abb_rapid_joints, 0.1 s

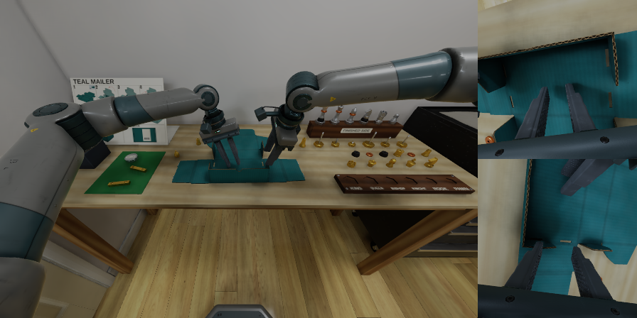R joints 117 35 -109 116 -86 66 -11, 590 -109 84, 28 14 -95, 96 0 28, 50. L joints 95 26 -89 94 105 -78 67, 608 22 35, -8 -30 -95, -1 95 -30, 29. Torso joints 575. Base. Head 0 40. Camera 138 0 450, 76 0 -65, 0 -100 0
T_ROB_R: MoveAbsJ [117.4,34.9,-109.4,116.3,-85.8,66.3,-11.2], vmax, fine, tool0;
T_ROB_R: g_MoveTo 50.1;
T_ROB_L: MoveAbsJ [94.7,26.2,-89.0,93.7,105.4,-78.1,66.9], vmax, fine, tool0;
T_ROB_L: g_MoveTo 29.0;
Set_torso [575.4];
Set_base [0.0,0.0,0.0];
Set_head [-0.1,40.2];

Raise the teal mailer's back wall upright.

T_ROB_R: MoveAbsJ [116.9,34.8,-110.0,116.7,-87.6,65.7,-10.1], vmax, fine, tool0;
T_ROB_R: g_MoveTo 49.9;
T_ROB_L: MoveAbsJ [97.7,23.1,-92.7,83.3,108.1,-91.0,60.8], vmax, fine, tool0;
T_ROB_L: g_MoveTo 36.0;
Set_base [-0.1,0.1,0.0];
Set_head [-0.1,40.1];
